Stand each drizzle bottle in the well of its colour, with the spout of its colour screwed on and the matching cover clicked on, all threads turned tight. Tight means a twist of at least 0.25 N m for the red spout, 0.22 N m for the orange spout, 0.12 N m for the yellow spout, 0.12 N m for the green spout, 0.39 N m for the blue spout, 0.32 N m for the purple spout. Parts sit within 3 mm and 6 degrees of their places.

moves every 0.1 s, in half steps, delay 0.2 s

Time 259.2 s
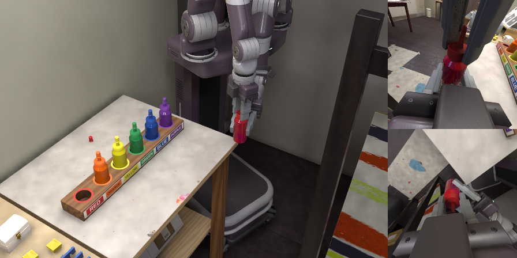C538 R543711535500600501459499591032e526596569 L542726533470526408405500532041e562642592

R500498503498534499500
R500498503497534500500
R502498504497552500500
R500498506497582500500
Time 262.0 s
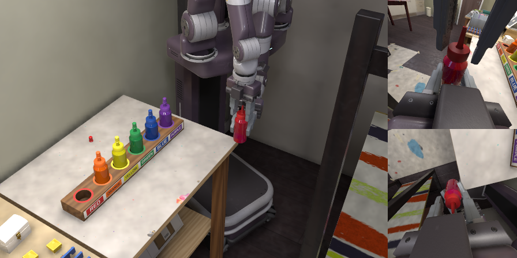C538 R544711535500600500415500552044e526596569 L542726533469526409405499531041e562642592

R503498503500402500500
R503498503500402500500
R503498503500400500500
R503498505498400499500
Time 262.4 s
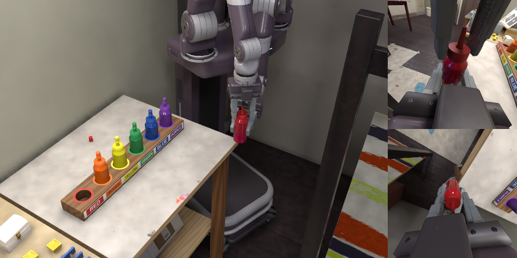C538 R544711535500600501402500479044e526596569 L542726533469526409405499531041e562642592

R503498505498402499500
R502498504500402500500
R500498506500402500500
R500498506500400500500
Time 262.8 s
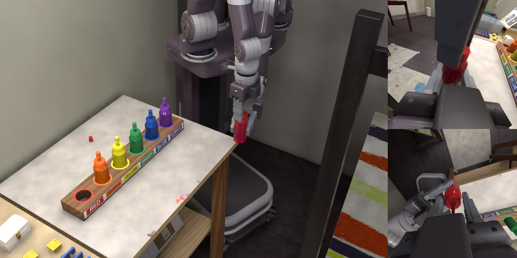C538 R545711535501600500445501417044e526596570 L542726533469526409405499532041e562642592

R500498506500406500460
R502498504500442500460
R500498503499480502467
hold
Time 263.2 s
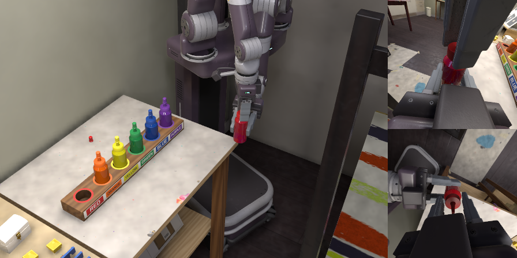C538 R545711536501600501515501401033e526596570 L542726533469526409405499531041e562642592

R500498503498508499500
R502498501498542499500
R500498500500578500500
R500498500500594500500
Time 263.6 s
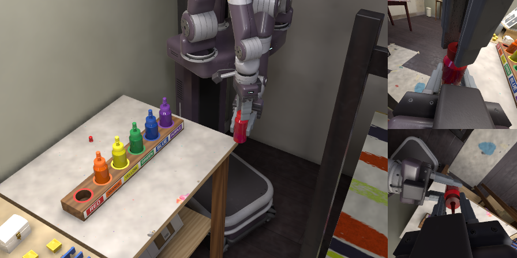C538 R545711536501600501522500402032e526596570 L542726533469526408405499532041e562642592

R500498500500596500500
R499498502500596500500
R497498500500594500500
R497498500500598500500
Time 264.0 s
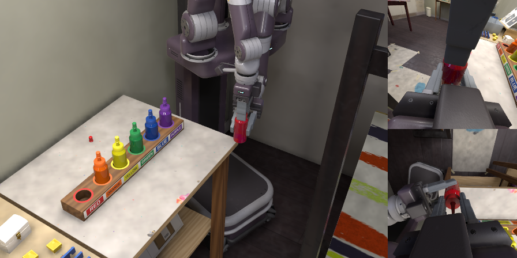C538 R545711535500600501449501414032e526596570 L542726533469526409405499532041e562641592

R499498502500596500500
R497498503500596500500 L500498503
R497498503500596500500
R497498503500584500500
